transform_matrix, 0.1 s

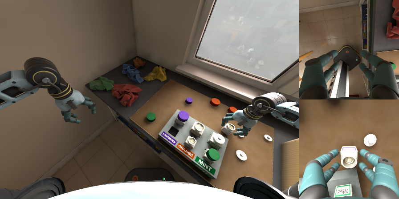R 356 -449 62, 0 0 -100, -79 -62 0, 48, tips 19 -32 131, 19 33 131, -19 33 131, -19 -32 131. L 364 295 193, 0 0 -100, 68 -73 1, 51, tips 19 34 131, 19 -34 131, -19 -34 131, -19 34 131. Base. Head 0 51. Camera 129 -1 584, 63 0 -78, 0 -100 0
right matrix: 0.619 -0.785 -0.001 0.356 -0.785 -0.619 0.001 -0.449 -0.002 0.000 -1.000 0.062; gripper: 0.048; thumb: 0.019 -0.032 0.131; index: 0.019 0.033 0.131; middle: -0.019 0.033 0.131; ring: -0.019 -0.032 0.131
left matrix: 0.734 0.679 0.005 0.364 0.679 -0.734 -0.002 0.295 0.002 0.005 -1.000 0.193; gripper: 0.051; thumb: 0.019 0.034 0.131; index: 0.019 -0.034 0.131; middle: -0.019 -0.034 0.131; ring: -0.019 0.034 0.131
base: 0.000 0.000 0.000
head: -0.003 0.888

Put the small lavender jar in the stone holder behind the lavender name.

right matrix: 0.618 -0.786 0.001 0.355 -0.786 -0.618 0.001 -0.449 0.000 -0.001 -1.000 0.049; gripper: 0.039; thumb: 0.019 -0.027 0.131; index: 0.019 0.028 0.131; middle: -0.019 0.028 0.131; ring: -0.019 -0.027 0.131
left matrix: 0.734 0.679 0.005 0.364 0.679 -0.734 -0.003 0.295 0.001 0.006 -1.000 0.193; gripper: 0.052; thumb: 0.019 0.033 0.131
base: 0.000 0.000 0.001
